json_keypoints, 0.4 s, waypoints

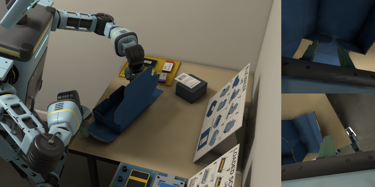R 309 -151 72, 19 8 -98, -55 -81 -17, 0. L 514 149 81, 8 -5 -100, -86 51 -10, 53. Base. Camera 623 -1145 1131, -6 77 -64, 100 7 0
{"right": {"points": [286.3, -160.4, 189.2, 314.3, -142.6, 73.4, 303.2, -158.9, 70.0]}, "left": {"points": [504.0, 155.5, 200.1, 482.7, 167.6, 77.1, 544.8, 130.7, 84.2]}, "base": [0.0, 0.0, 0.000]}

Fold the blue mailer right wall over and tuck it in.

{"right": {"points": [311.3, -156.3, 195.9, 334.5, -117.9, 84.2, 324.5, -134.7, 78.2]}, "left": {"points": [506.7, 155.5, 182.2, 481.5, 169.8, 60.0, 545.1, 132.0, 64.9]}, "base": [0.4, -0.1, 0.001]}
